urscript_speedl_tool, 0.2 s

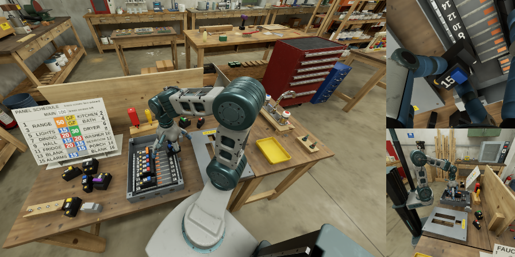R -101 571 436, 4 100 4, -54 -1 84, 18, tips 0 -19 156, 97 0 156, 0 19 156, -97 0 156. Base. Head -43 46. Camera 748, 0 72 70, 100 0 0

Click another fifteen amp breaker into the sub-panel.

speedl(in_tool([0.222, -0.118, -0.019, 0.04, -0.02, 0.78]), a=5)
rq_move(249)
set_thumb([0.000, 0.000, 0.000])
set_index([0.000, 0.000, 0.000])
set_middle([0.000, 0.000, 0.000])
set_ring([0.000, 0.000, 0.000])
set_base([0.000, 0.000, 0.00])
set_head([0.00, 0.00])
